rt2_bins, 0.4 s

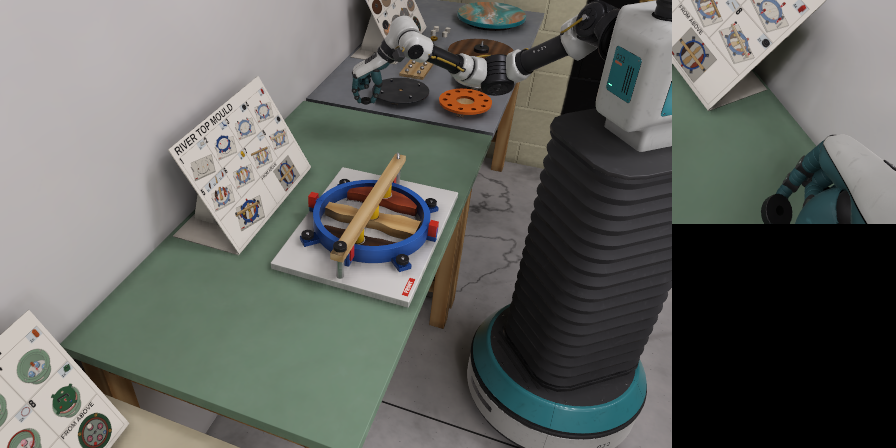R 527 -494 153, 0 1 -100, 94 -33 0, 13, tips 15 26 124, 15 64 125, 6 45 63, -10 42 56, -22 42 51. Base. Camera 1091 1056 970, -23 -75 -61, -96 30 -1

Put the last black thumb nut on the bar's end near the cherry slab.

0 128 128 128 128 128 128 255 128 128 128 128 128 128 128 128 128 128 128 128 128 128 128 96 199 151
